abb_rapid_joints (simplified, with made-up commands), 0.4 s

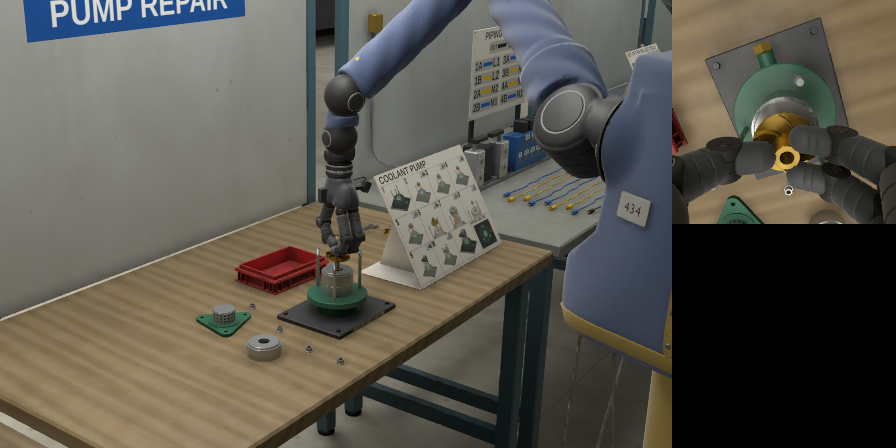R joints 37 130 -79 122 -46 10 4, 185 -807 154, 1 0 -100, 7 100 0, 8, tips 0 -18 158, 15 13 160, -15 13 160. Torso joints 742. Base. Camera 1313 795 883, -54 -78 -32, -82 57 1
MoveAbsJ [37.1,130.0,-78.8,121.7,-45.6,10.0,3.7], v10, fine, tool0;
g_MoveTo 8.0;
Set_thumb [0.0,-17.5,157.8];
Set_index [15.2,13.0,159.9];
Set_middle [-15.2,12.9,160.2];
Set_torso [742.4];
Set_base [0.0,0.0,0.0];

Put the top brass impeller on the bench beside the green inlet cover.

MoveAbsJ [37.3,131.5,-76.9,121.9,-47.4,11.8,3.1], v60, fine, tool0;
g_MoveTo 0.0;
Set_thumb [0.0,-14.6,156.5];
Set_index [15.2,11.0,158.7];
Set_middle [-15.2,10.7,158.8];
Set_base [0.0,-0.1,0.0];
